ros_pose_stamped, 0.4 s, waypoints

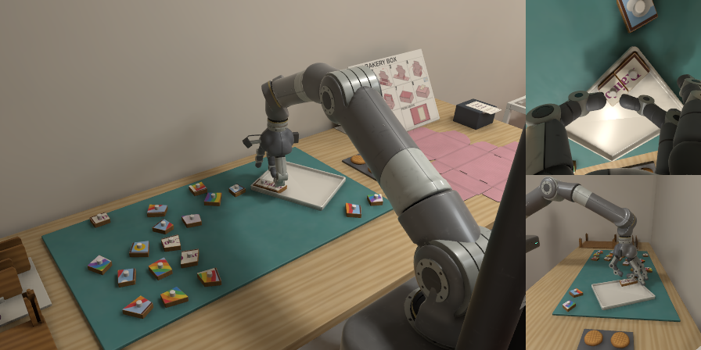R 769 -174 59, 3 0 -100, 92 -38 3, 18, tips 0 -23 158, 30 102 172, 0 19 160, -30 105 171. Base. Camera -216 596 806, 70 -51 -51, -59 -81 0
pose: {position: {x: 0.7687, y: -0.1745, z: 0.0586}, orientation: {x: 0.832, y: 0.555, z: 0.011, w: 0.009}}
gripper: {position: 0.0181}
thumb: {thumb_x: 0.0000, thumb_y: -0.0225, thumb_z: 0.1583}
index: {index_x: 0.0303, index_y: 0.1025, index_z: 0.1723}
middle: {middle_x: 0.0000, middle_y: 0.0188, middle_z: 0.1604}
ring: {ring_x: -0.0303, ring_y: 0.1053, ring_z: 0.1713}
base: {forward: 0.0000, left: 0.0000, turn_left: 0.000}

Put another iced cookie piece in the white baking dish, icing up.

pose: {position: {x: 0.7453, y: -0.1060, z: 0.0791}, orientation: {x: 0.921, y: 0.388, z: 0.011, w: 0.025}}
gripper: {position: 0.0208}
thumb: {thumb_x: 0.0000, thumb_y: -0.0233, thumb_z: 0.1583}
index: {index_x: 0.0303, index_y: 0.1227, index_z: 0.1579}
middle: {middle_x: 0.0000, middle_y: 0.0216, middle_z: 0.1604}
ring: {ring_x: -0.0303, ring_y: 0.1244, ring_z: 0.1576}
